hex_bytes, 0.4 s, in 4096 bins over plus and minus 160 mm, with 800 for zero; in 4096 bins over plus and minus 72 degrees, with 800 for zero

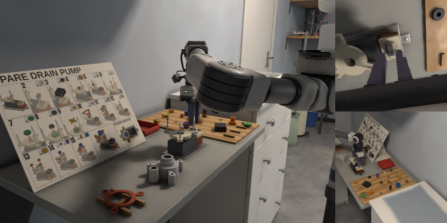R 88 278 932, 0 100 0, 56 0 83, 18. Base. Camera 363, 0 26 97, 100 -1 0

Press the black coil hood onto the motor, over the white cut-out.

7D19B250780080377E783800800800
